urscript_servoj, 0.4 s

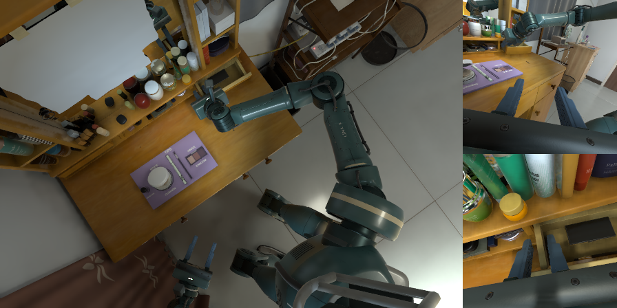R joints 70 56 -91 95 -152 67 91, 588 -382 47, 62 -39 -68, -54 -84 -1, 24. L joints -2 22 -8 116 -81 72 -67, 355 59 110, 8 -99 -10, -100 -8 0, 50. Torso joints 315. Base. Camera 358 -130 1097, 4 -10 -99, -91 -43 1
servoj([1.2252, 0.9749, -1.5802, 1.6553, -2.6559, 1.1681, 1.5880]) # right
rq_move(200) # right
servoj([-0.0368, 0.3827, -0.1367, 2.0237, -1.4064, 1.2510, -1.1765]) # left
rq_move(139) # left
set_torso([0.315])
set_base([0.000, 0.000, 0.0000])

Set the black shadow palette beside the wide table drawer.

rq_move(255) # right
